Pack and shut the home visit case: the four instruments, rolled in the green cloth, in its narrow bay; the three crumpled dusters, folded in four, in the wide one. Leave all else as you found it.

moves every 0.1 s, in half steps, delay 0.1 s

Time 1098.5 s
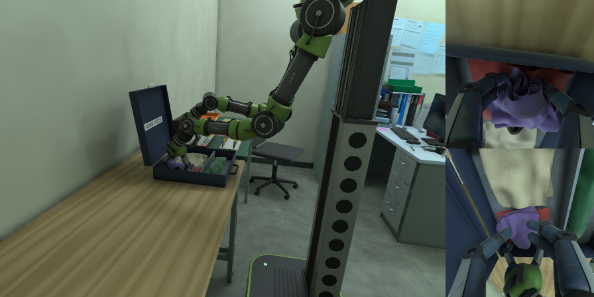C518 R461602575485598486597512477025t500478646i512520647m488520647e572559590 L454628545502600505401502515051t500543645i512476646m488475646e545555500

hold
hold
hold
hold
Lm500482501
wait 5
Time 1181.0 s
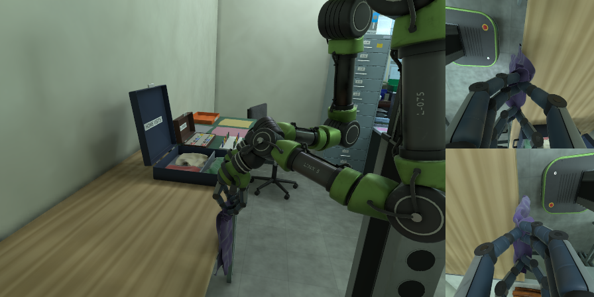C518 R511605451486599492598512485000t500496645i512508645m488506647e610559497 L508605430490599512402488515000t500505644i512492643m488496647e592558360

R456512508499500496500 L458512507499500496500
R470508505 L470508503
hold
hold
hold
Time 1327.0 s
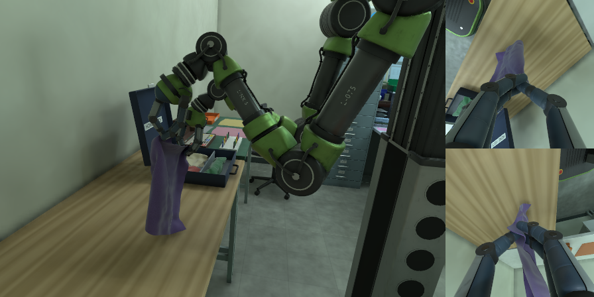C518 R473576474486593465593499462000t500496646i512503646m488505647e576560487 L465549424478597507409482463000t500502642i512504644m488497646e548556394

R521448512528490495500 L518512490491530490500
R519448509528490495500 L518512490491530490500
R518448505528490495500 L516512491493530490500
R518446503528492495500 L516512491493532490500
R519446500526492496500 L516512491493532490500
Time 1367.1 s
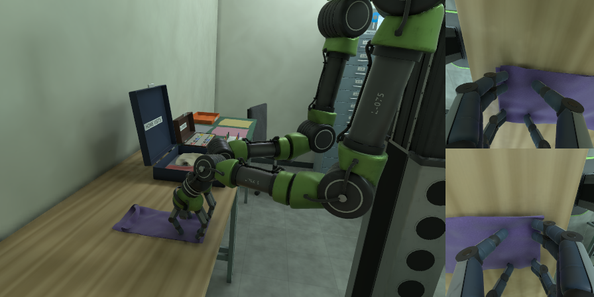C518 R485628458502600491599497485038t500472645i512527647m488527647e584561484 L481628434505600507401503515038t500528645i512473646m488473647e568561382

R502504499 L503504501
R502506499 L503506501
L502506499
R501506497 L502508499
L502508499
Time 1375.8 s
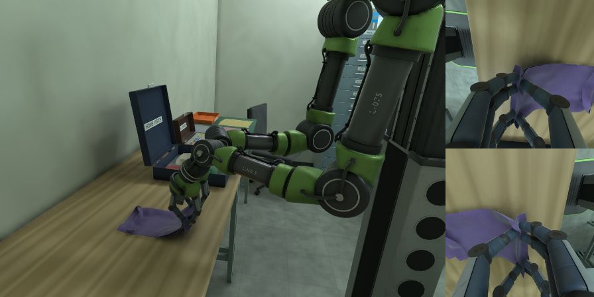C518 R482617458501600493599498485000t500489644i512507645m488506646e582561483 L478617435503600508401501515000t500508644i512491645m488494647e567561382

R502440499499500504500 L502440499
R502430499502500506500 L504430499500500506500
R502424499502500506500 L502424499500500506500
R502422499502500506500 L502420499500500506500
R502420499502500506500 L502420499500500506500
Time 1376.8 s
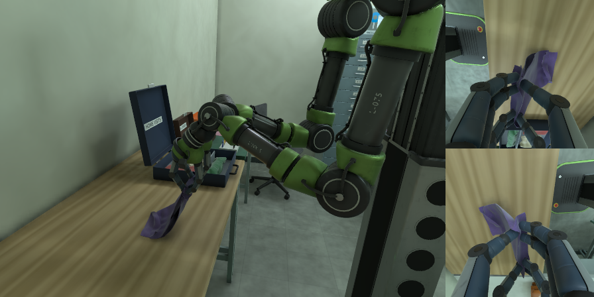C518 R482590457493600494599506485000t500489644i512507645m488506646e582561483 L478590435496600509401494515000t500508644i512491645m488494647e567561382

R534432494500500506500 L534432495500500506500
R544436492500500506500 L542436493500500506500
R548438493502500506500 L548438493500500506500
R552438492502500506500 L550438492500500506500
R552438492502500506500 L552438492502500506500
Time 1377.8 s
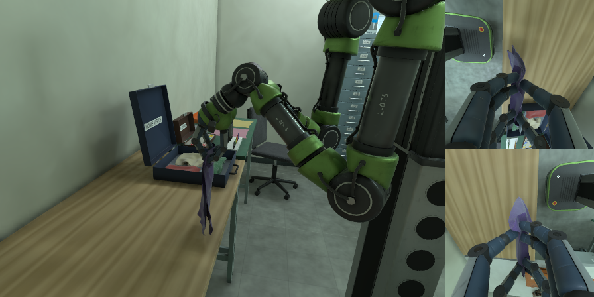C518 R497565455485599494598515485000t500490644i512507645m488506646e588561484 L494565432486599510402485515000t500508644i512491645m488494647e573561379

hold
R506492500
L504498499500500500500
hold
L502498499
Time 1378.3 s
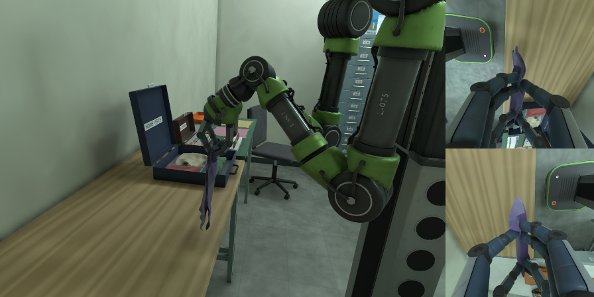C518 R500561454483598495598516485000t500490644i512507645m488506646e588561484 L496561432485598510402484515000t500508644i512491645m488494647e573561379

hold
hold
hold
hold
hold
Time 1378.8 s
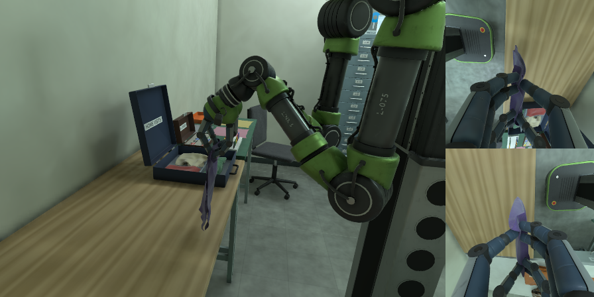C518 R500561454484599495598516485000t500490644i512507645m488506646e588561484 L496561432486598510402484515000t500508644i512491645m488494647e573561379

hold
hold
hold
hold
hold
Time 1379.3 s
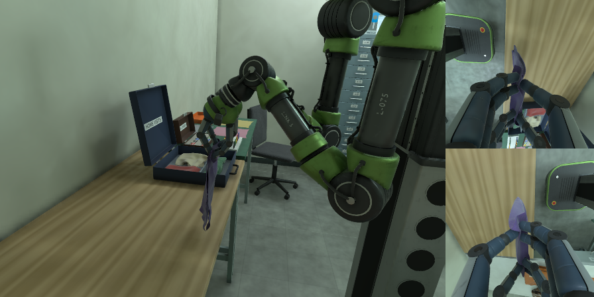C518 R500561454484598495598516485000t500490644i512507645m488506646e588561484 L496561432486598510402484515000t500508644i512491645m488494647e573561379

R508500499 L508502499
R516504497 L516504497
R528508495499500498500 L528508495499500498500
R542514493499500496500 L540512494499500496500
R554518493500500494500 L554518491500500494500
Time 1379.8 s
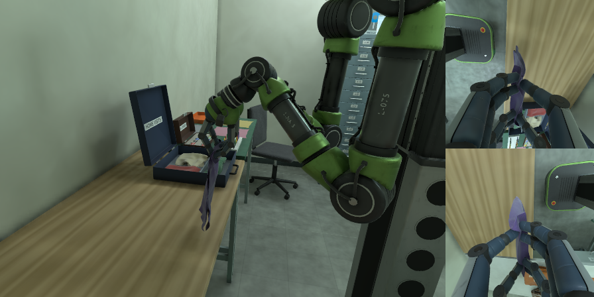C518 R502562454484599495598515485000t500490644i512507645m488506646e590561485 L498562432486598510402484515000t500508644i512491645m488494647e575561378

R562522491500500494500 L562522491499500492500
R565524492499500492500 L566524490499500492500
R564526490 L564526490
R556530493498500492500 L556530491498500494500
R548536493 L548536493498500494500
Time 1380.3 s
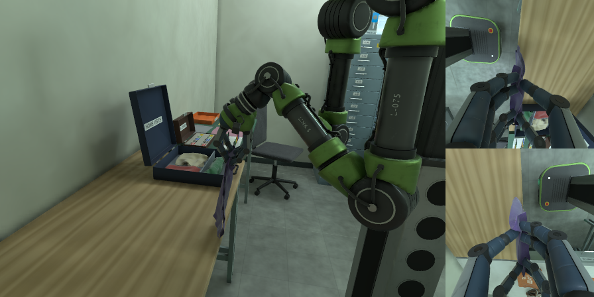C518 R513566452488599495598511485000t500490644i512507645m488506646e598561490 L510566430490599510402489515000t500508644i512491645m488494647e582561370

R540540494 L538540494
R532546496501500496500 L532546494499500496500
R524548497 L526550496
R520552498 L520552496
R514554498500500500500 L514554498
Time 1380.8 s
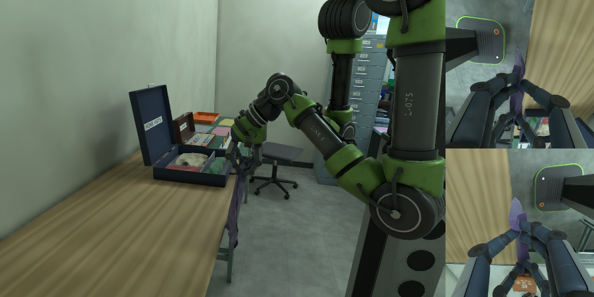C518 R521575451491599494599508485000t500490644i512507645m488506646e606560496 L517575429493599508401492514000t500508644i512491645m488494647e588559362

R510556499499500503500 L508556498501500502500
R504558501499500504500 L504558499501500504500
R501558502 L502558499
R498558501501500504500 L498558501501500504500
R494556502501500504500 L496556501501500504500
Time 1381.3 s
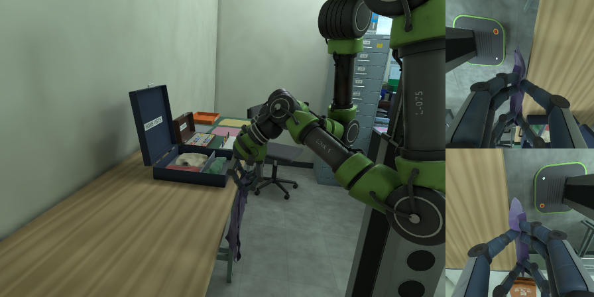C518 R523587451490599494598509485000t500490644i512507645m488506646e612558501 L519587428492599509401491514000t500508644i512491645m488494647e592557356

R490552501 L490552501502500506500
R486548502499500504500 L485548500
R482546504500500506500 L482544502501500504500
R480544504 L480542502501500504500
R478540505 L476540503
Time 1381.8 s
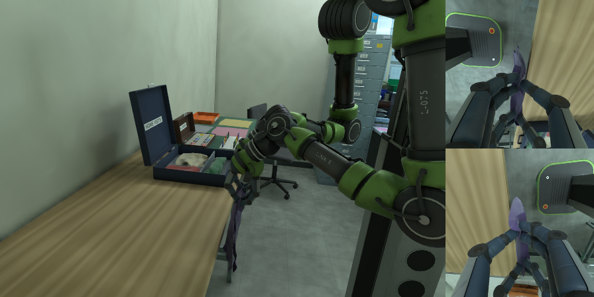C518 R520597451488599494598511485000t500490644i512507645m488506646e613558501 L517597429490599509402489514000t500508644i512491645m488494647e593557355

R475538506 L474538504501500504500
R470532505501500502500 L470532505
R464526507 L466528505
R460520506500500500500 L460520506500500500500
R458516507499500498500 L458516505499500498500
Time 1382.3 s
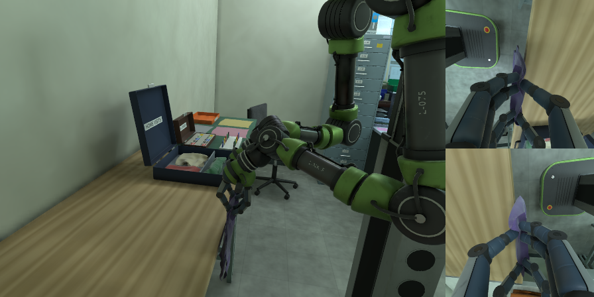C518 R515604452486599495598513485000t500490644i512507645m488506646e612559499 L511604430488599510402487514000t500508644i512491645m488494647e593558358

R456514508499500496500 L456514506499500496500
R454512508 L454514506499500496500
R454514508501500496500 L454514506499500496500
R454512508 L454512506499500496500
R452512509499500496500 L452510507499500496500
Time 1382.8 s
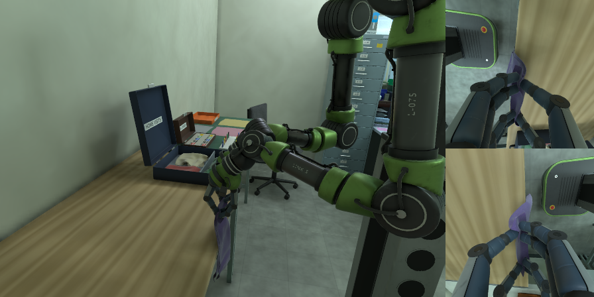C518 R505608454488599494598511485000t500490644i512507645m488506646e606560493 L502608431491599509402490514000t500508644i512491645m488494647e588560366

R454510508 L454510506
R466506506499500498500 L466506505
hold
R496500501 L494500502500500500500
L502498499
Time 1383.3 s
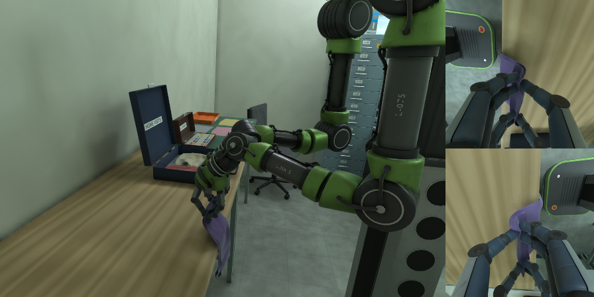C518 R497610455491599494599508485000t500490644i512507645m488506646e599561489 L493610432493599509401492515000t500508644i512491645m488494647e583561372

R502498499 L502498499
hold
hold
R482502504499500498500 L482502502
R464504507 L464504505499500498500
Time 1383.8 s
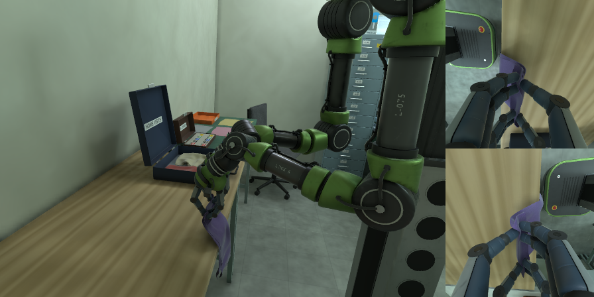C518 R497610455491599494599508485000t500490644i512507646m488506646e599561489 L493610432493599509401492515000t500508644i512491645m488494647e582561372

R448506508 L448506508
R442508510501500496500 L444508509499500496500
R442508510 L442508508
R442506510 L442508508499500496500
R444506509499500498500 L442506508
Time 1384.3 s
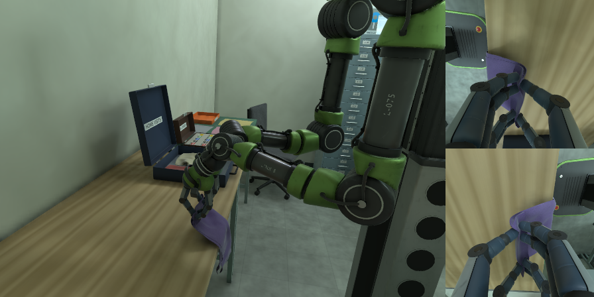C518 R486612457493600494599506485000t500490644i512507646m488506646e588561485 L483611434495600508401494515000t500508644i512491645m488494647e573561379

R442506510499502498500 L442506508501500497500
R442506510499502496500 L442506508501500497500
R440504511 L442506508
R440504511499500498500 L442504508499500498500
R442502510 L442502508
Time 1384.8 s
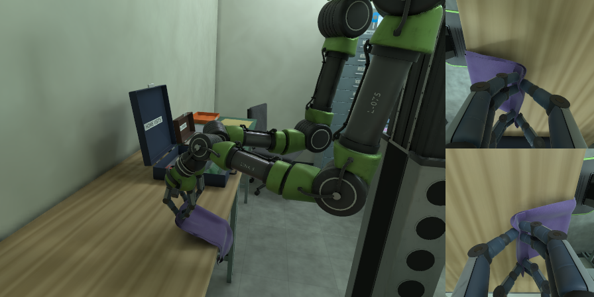C518 R476613458495600493599503484000t500490644i512507646m488506646e579560483 L472613436498600509401496515000t500508644i512491645m488494647e565561384

R442500510 L442500508499500498500
R442500510499500498500 L442500508
R442500510 L442500508499500498500
R442500510 L442500508
R442500510 L442500510
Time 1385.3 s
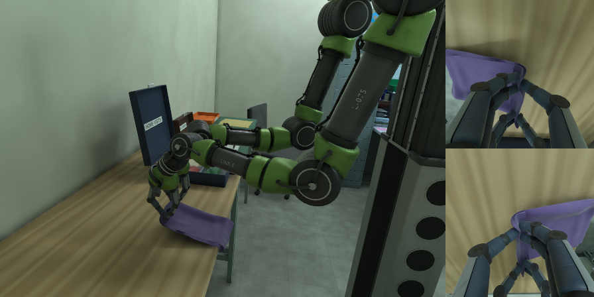C518 R464614460497600493599502485000t500490644i512507646m488506646e567558481 L460614438499600508401498515000t500508644i512491645m488494647e554558389

R442500510499500498500 L442500508500500500500
R442500510 L442500508499500498500
R442498510 L444498507
R444496509 L446496509
R448494508 L448494508
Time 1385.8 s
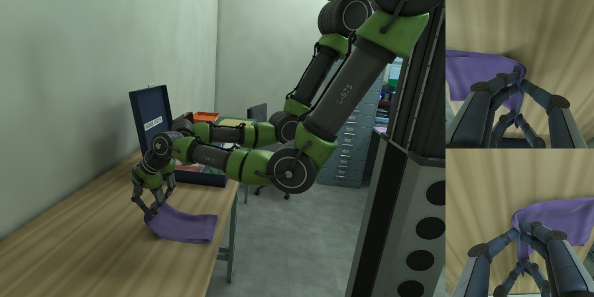C518 R451614462498600492599500485000t500490644i512507646m488506646e555553480 L448614440501600508401500515000t500508644i512491645m488494647e542554394

R452490509 L450492508
R454488508500500500500 L452488507
R454486508 L454486506
R456486508 L456486506
R456486508 L458486505
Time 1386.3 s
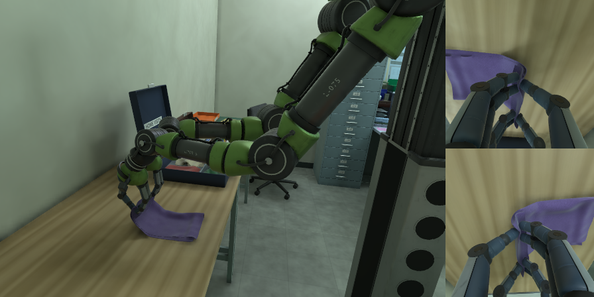C518 R441613464499600492599500485000t500490644i512507646m488506646e544548479 L437613441501600508401500515000t500508644i512491645m488494647e532549398

R458484507 L458484505
R460482506 L460482506
R464480507501500502500 L464480505
R468478506 L470478503501500502500
R473476507501500504500 L471474503
